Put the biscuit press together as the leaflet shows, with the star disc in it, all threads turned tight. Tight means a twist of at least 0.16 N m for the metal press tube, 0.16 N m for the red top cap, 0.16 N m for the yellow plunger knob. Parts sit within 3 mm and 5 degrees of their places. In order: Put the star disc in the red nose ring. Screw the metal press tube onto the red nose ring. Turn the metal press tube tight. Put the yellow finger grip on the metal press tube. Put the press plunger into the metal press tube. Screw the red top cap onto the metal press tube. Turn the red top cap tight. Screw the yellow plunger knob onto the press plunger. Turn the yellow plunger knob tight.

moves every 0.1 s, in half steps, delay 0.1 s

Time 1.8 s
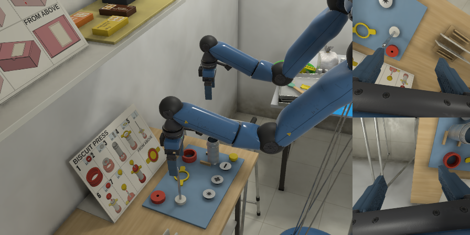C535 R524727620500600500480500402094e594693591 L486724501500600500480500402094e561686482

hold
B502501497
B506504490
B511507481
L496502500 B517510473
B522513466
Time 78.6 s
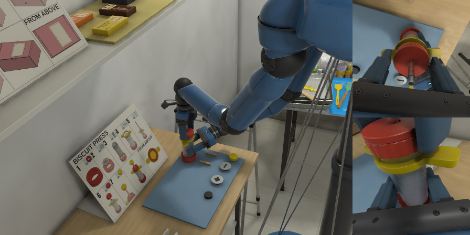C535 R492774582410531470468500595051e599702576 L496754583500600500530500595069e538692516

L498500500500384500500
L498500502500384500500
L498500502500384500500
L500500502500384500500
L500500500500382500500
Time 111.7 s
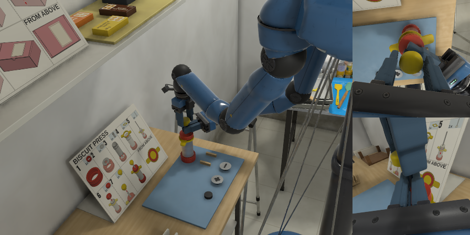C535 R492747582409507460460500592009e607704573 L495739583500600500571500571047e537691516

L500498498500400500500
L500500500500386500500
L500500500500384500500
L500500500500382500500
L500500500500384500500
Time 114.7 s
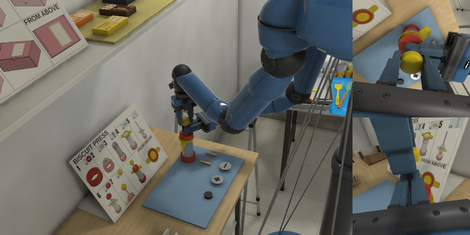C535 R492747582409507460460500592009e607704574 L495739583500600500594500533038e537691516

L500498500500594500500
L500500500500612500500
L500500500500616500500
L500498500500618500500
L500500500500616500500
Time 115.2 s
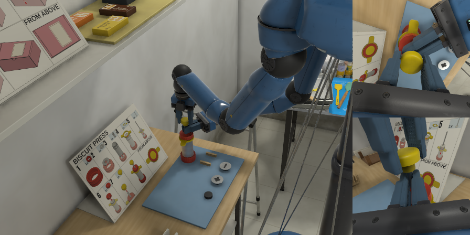C535 R492747582409507460460500592009e607704573 L495739583500600500583500444038e537691516

L500500500500616500500
L500498498500616500500
L500498500500618500500
L500500500500618500500
L500500500500616500500
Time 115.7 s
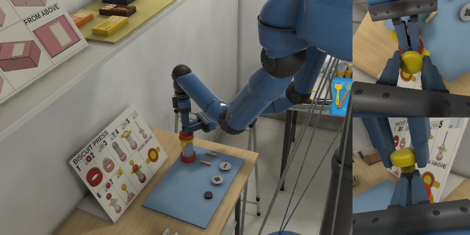C535 R492747582409507460460500592009e607704573 L495739583500600500485500401038e537691516

L500500500500616500500
L500500500500616500500
L500500500500616500500
L500500500500618500500
L500500500500618502500
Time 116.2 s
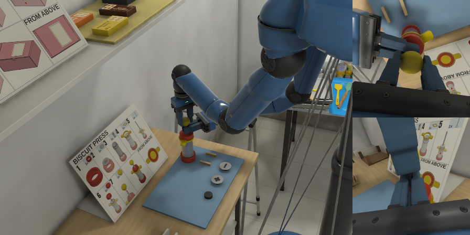C535 R492747582409507460460500592009e607704573 L495739583500600500409500459038e537691516

L500500500500616502500
L500500500500616500500
L500500500500616500500
L500500500500618500500
L500500500500618500500
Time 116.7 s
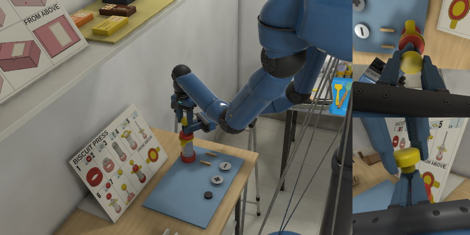C535 R492747582409507460460500592009e607704573 L495739583500600500432500573038e537691516

L500500500500616500500
L500500500500616500500
L500500500500616500500
L500500500502616500500
L500500500502610500510
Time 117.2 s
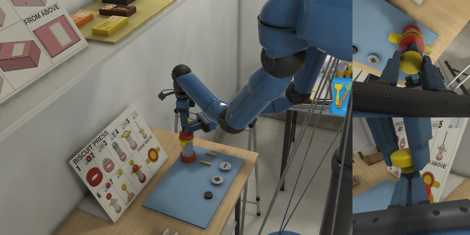C535 R492747582409507460460500592009e607704573 L495739583500600500526500597038e537691516

L500500500500568500509
L500500500500522500500
hold
hold
hold
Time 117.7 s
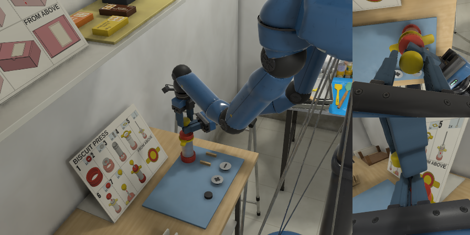C535 R492747582409507460460500592009e607704573 L495739583500600500571500571047e537691516

hold
hold
L500498500500450500500
L500498500500400500500
L500500500500386500500
L500500500500384500500
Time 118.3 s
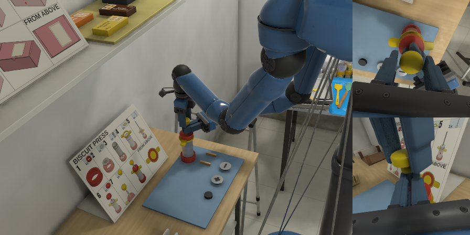C535 R492747582409507460460500592009e607704573 L495739583500600500529500596047e537691516

L500500500500384500500
L500500500500384500500
L500500500500382500500
L500500500500382500500
L500498500500384500500
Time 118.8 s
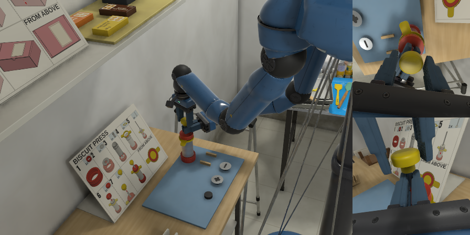C535 R492747582409507460460500592009e607704573 L495739583500600500426500568047e537691516

L500498498500384500500
L500500500500384500500
L500500500500384500500
L500500500500384500500
L500500500500382500500
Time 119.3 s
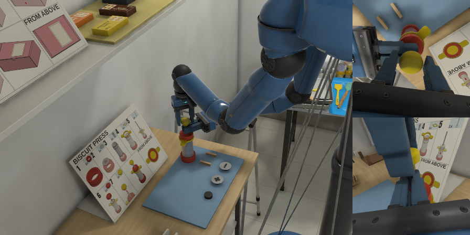C535 R492747582409507460460500592009e607704573 L495739583500600500412500453047e537691516

L500500500500382500500
L500498500502384500500
L500498500502384500500
L500500498500384500500
L500500500500384500500
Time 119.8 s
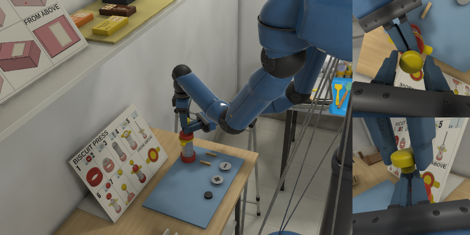C535 R492747582409507460460500592009e607704573 L495739583500600500504500400047e537691516

L500500500500384500500
L500500500500384500500
L500500500502382500500
L500500500502382500500
L500500498500384500486
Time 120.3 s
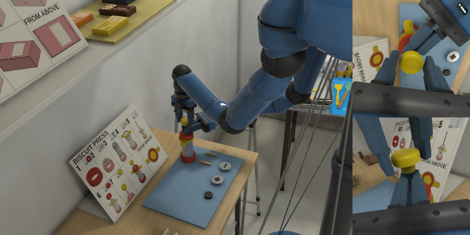C535 R492747582409507460460500592009e607704573 L495739583500600500587500451047e537691516

L500500500500384500500
L500500500500392500500
L500498500500434500500
L500498500500478500500
L500498500500496500500
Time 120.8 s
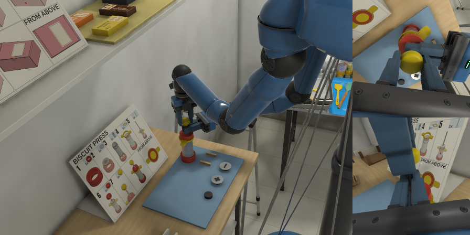C535 R492747582409507460460500592009e607704574 L495739583500600500594500533038e537691516

L500498500500508500494
L500498500500550500500
L500500500500594500500
L500500500500614500500
L500500500500616500500
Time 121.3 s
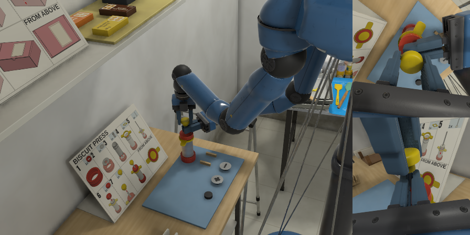C535 R492747582409507460460500592009e607704573 L495739583500600500599500485038e537691516

L500500500500616500500
L500500500500616500500
L500500500500616500500
L500500500500618500500
L500500500500618500500
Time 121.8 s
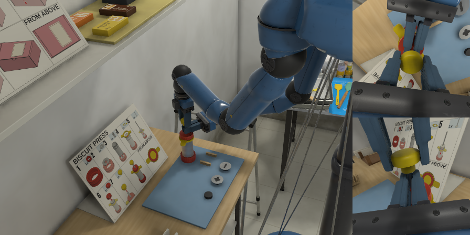C535 R492747582409507460460500592009e607704573 L495739583500600500530500405038e537691516

L500500500500616500500
L500500500500616500500
L500500500500618500500
L500500500500618500500
L500500498500616500500
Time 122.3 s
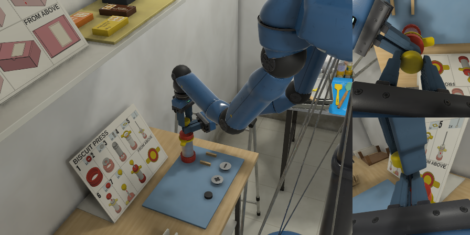C535 R492747582409507460460500592009e607704573 L495739583500600500427501432038e537691516

L500500498500616502500
L500500500500616502500
L500500500498618500500
L500500500500618500500
L500500498500616502500
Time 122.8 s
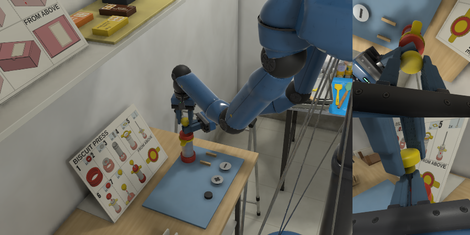C535 R492747582409507460460500592009e607704573 L495739583500600500407500537038e537691516

L500500498500616502500
L500500500500616500500
L498500500500616500500
L498500500500618500500
L500500500500618500500
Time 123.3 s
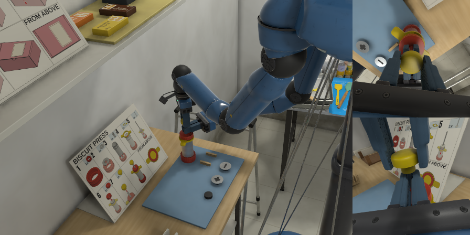C535 R492747582409507460460500592009e607704573 L495739583500600500492500600038e537691516

L500500500500616500500
L500500500502608500510
L500500500502568500509
L500500500500524500500
hold
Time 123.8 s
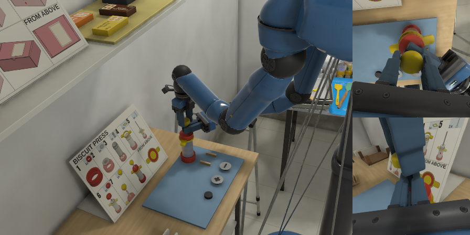C535 R492747582409507460460500592009e607704573 L495739583500600500571500570048e537691516

hold
hold
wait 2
L500498500500452500500
L500498500500406500500
L500500500500392500500
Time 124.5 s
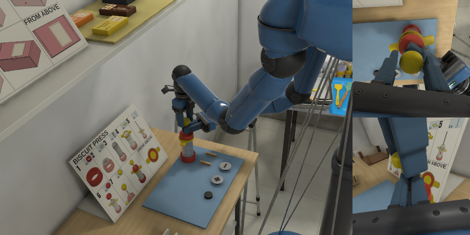C535 R492747582409507460460500592009e607704574 L495739583500600500551500586047e537691516

L500500500500390500500
L500500500500390500500
L500500500500390500500
L500500500500390500500
L500500500500390500500
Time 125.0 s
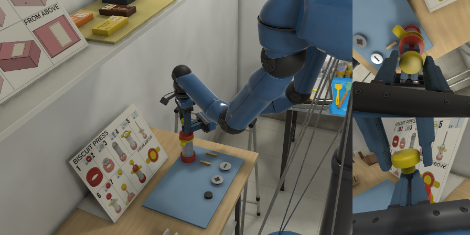C535 R492747582409507460460500592009e607704574 L495739583500600500450500587047e537691516

L500500500500392500500
L500498500500392500500
L500498500500390500500
L500500500500390500500
L500500500500390500500
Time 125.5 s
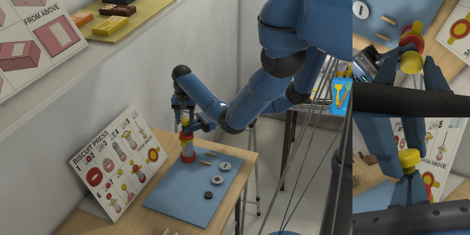C535 R492747582409507460460500592009e607704574 L495739583500600500400500500047e537691516

L500500500500390500500
L500500500500390500500
L500500498500398500482
L500498498500438500500
L500498500502480500500
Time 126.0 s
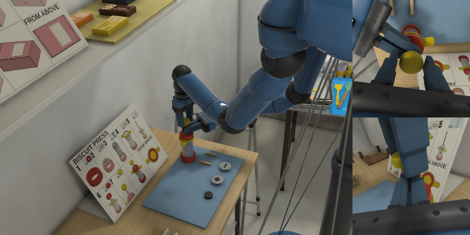C535 R492747582409507460460500592009e607704573 L495739583500600500445500416047e537691516

hold
L500500500500500500500
hold
L500502500
L500510500
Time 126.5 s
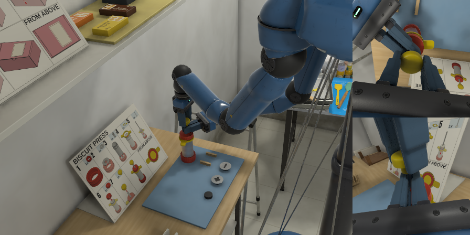C535 R492747582409507460460500592009e607704574 L495739583500600500448500414038e537691516

L500518500500506500500
L500520498500540500500
L500520498498578500500
L500520500498594500500
L500520500498596500500
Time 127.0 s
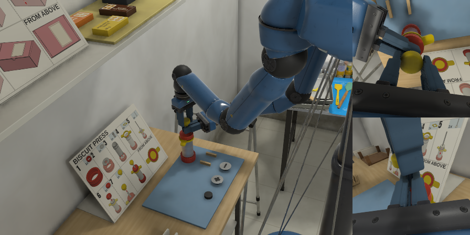C535 R492747582409507460460500592009e607704574 L495739583500600500419500441038e537691516

L500520498500596500500
L500520498500596500500
L500520500498596500500
L500520500498598500500
L500520498500598500500
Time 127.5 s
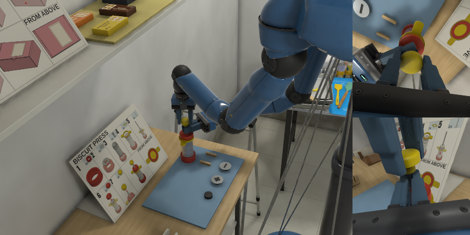C535 R492747582408507460460500592009e607704574 L495739583500600500404500528038e537691516

L500520498500594502500
L500520500500578502500
L500520500500560500500
L500520500500554500500
L500520498500552502500
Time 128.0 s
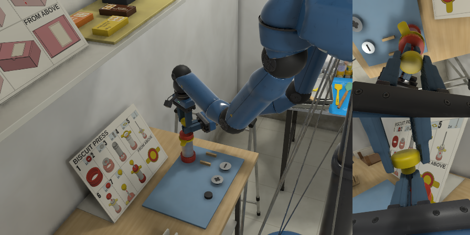C535 R492747582408507461460500592009e607704574 L495739583500600500446500584038e537691517

L500520498500552502500
L500520500500554500500
L498520500500554500500
R496500498 L498520498500554500500
L500520498500554500500
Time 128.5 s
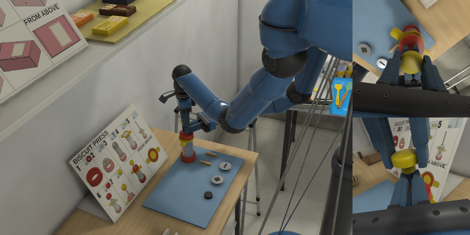C535 R492747582408507461461500592009e607704573 L495739583500600500492500600038e537691517

L500520500500552500500
L500520500500552500500
L500520498500554500500
L500520498500554500500
L500520500500554498500
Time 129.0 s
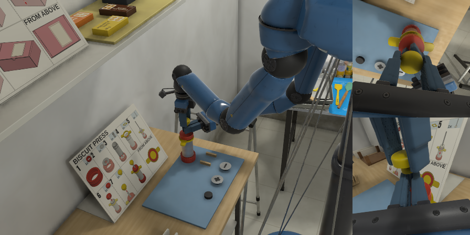C535 R492747582408507461460500592009e607704573 L495739583500600500539500592038e537691516

L500520500500554498500
L500520498500550500500
L500520500500532500500
hold
hold
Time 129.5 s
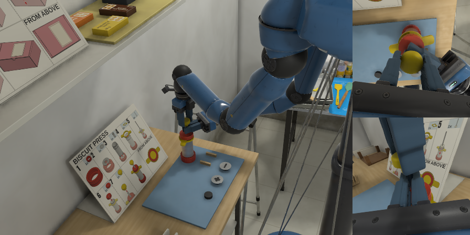C535 R492747582408507461461500592009e607704573 L495739583499600500570500572038e537691516

L500510498
R498500498500498500527 L500502498500504498510
L500502500498502498509
hold
L502500498500502500500
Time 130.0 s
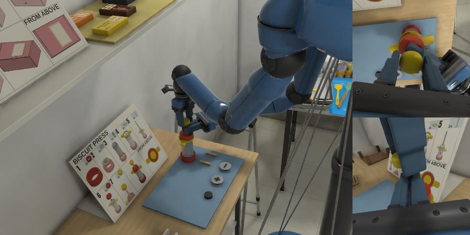C535 R492747582409507460460500592009e607704573 L495740583500600500570500571048e537691516

hold
hold
R502500502 L500498500
R516498509 L500482502500498500500
R535496515 L498464500500496500500
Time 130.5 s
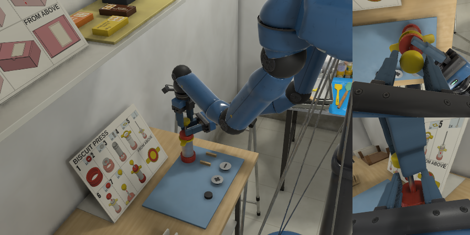C535 R492747582409507460460500592036e607704573 L495739583500600500571500571047e537691516

R557496524 L488454494500494500500
R569496529 L475454485500492500500
R561496524 L453464470500482500500
R541496516 L438480459500472500500
R518498507 L443490464500468500500
